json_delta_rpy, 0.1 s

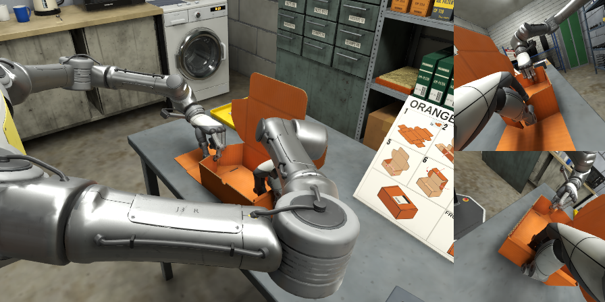R 612 -139 46, 2 -15 -99, -11 98 -15, 11, tips 16 34 133, 25 61 133, 6 61 133, -11 46 71. L 587 103 51, -14 -50 -86, -30 85 -44, 0, tips 19 -46 122, 19 -62 125, 7 -48 68, -11 -47 60. Base. Camera 155 -675 667, 44 71 -55, 84 -54 -3

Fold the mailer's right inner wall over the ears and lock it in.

{"right": {"grip": 0.00, "thumb": {"thumb_x": 0.1, "thumb_y": 1.6, "thumb_z": -0.7}}}
